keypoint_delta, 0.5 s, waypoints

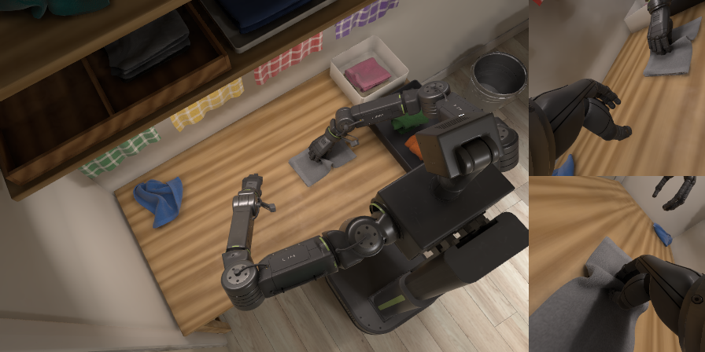R 77 1472 647, 0 100 0, -86 0 -50, 7, tips 14 36 100, 18 54 104, 3 57 104, -11 57 102, -24 58 92. L -151 1356 481, 1 100 7, -7 7 -100, 42, tips 12 -12 104, 18 -67 105, 3 -67 105, -10 -67 102, -23 -69 92. Base. Camera 2288, -9 93 36, 100 10 0

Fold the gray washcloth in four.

R501502501524500513480501487t498480504i500508501m500504502r500504500l501504500 L500500500t500500500i500500500m500500500r500500500l500500500 B500500500
